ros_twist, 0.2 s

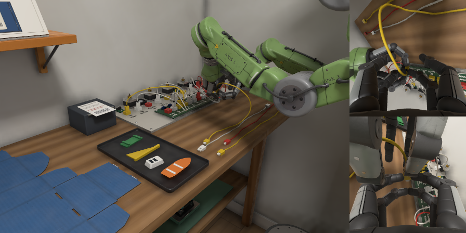R 478 6 88, 46 65 -61, 86 -15 49, 11, tips 18 -14 130, 18 13 131, -18 6 132, -18 -6 132. L 448 32 115, 10 -55 -83, 34 80 -49, 48, tips 19 31 147, 18 -33 146, -18 -10 144, -18 7 142. Base. Camera -28 831 416, 60 -69 -41, -75 -66 1

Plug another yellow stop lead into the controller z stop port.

right_twist: {linear: {x: 0.000, y: 0.000, z: 0.000}, angular: {x: 0.00, y: 0.00, z: 0.00}}
right_gripper: {position: 0.013}
right_thumb: {thumb_x: 0.000, thumb_y: -0.014, thumb_z: 0.001}
right_index: {index_x: 0.000, index_y: 0.019, index_z: 0.003}
right_middle: {middle_x: 0.000, middle_y: 0.019, middle_z: 0.007}
right_ring: {ring_x: 0.000, ring_y: -0.019, ring_z: 0.006}
left_twist: {linear: {x: 0.000, y: 0.000, z: 0.000}, angular: {x: 0.00, y: 0.00, z: 0.00}}
left_gripper: {position: 0.048}
left_thumb: {thumb_x: 0.000, thumb_y: 0.000, thumb_z: 0.000}
left_index: {index_x: 0.000, index_y: 0.000, index_z: 0.000}
left_middle: {middle_x: 0.000, middle_y: 0.000, middle_z: 0.000}
left_ring: {ring_x: 0.000, ring_y: 0.000, ring_z: 0.000}
cmd_vel: {linear: {x: 0.000, y: 0.000}, angular: {z: 0.00}}
